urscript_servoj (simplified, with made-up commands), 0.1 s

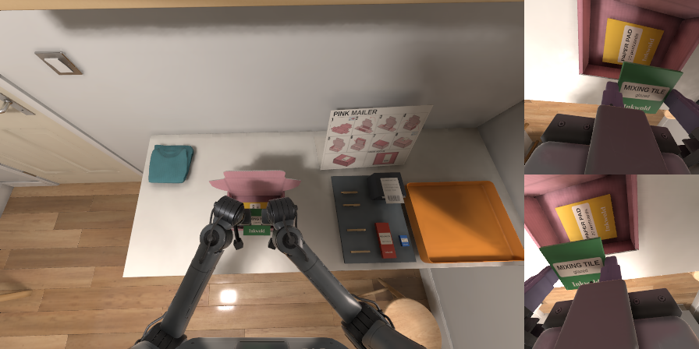R joints -4 5 -41 106 30 -99 12, 328 -40 152, 0 6 -100, 0 -100 -6, 0. L joints -12 1 -24 111 -1 -99 25, 327 78 154, -1 -7 -100, 0 -100 7, 0. Torso joints 665. Base. Head 0 69. Camera 216 0 932, 36 0 -93, 0 -100 0
right: servoj([-0.0625, 0.0938, -0.7229, 1.8578, 0.5271, -1.7301, 0.2061])
right: rq_move(255)
left: servoj([-0.2028, 0.0178, -0.4272, 1.9371, -0.0133, -1.7265, 0.4354])
left: rq_move(255)
set_torso([0.665])
set_base([0.000, 0.000, 0.0000])
set_head([0.0006, 1.1994])

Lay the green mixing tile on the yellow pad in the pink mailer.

right: servoj([-0.0578, 0.0173, -0.6527, 1.7549, 0.5060, -1.6605, 0.1407])
left: servoj([-0.1663, -0.0204, -0.3903, 1.8349, -0.0191, -1.6634, 0.3975])
left: rq_move(254)
